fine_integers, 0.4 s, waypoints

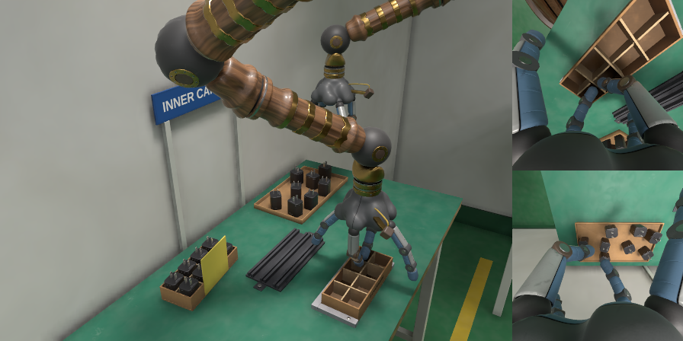R 709 -255 191, -1 0 -100, 46 89 0, 23, tips 0 -21 178, 146 0 157, 0 22 179, -146 0 157. L 370 -11 49, 0 -1 -100, -30 95 -1, 7, tips 0 13 179, 119 0 175, 0 -13 178, -120 0 175. Camera -131 642 682, 73 -52 -45, -60 -80 -4
70871,-25523,19055,-7333,-30449,-2,2336,0,-2138,17849,14607,2,15734,0,2157,17872,-14606,2,15734,36956,-1119,4876,4725,-31047,186,667,0,1294,17859,11862,0,17511,-7,-1333,17831,-11990,1,17513

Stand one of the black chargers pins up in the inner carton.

74373,-23160,18229,-11820,-29103,70,2317,0,-2149,17850,14560,2,15697,0,2145,17880,-14561,2,15695,37033,-284,13843,4743,-31043,152,1632,0,1860,17840,14401,0,15907,-7,-1796,17828,-14522,1,15808
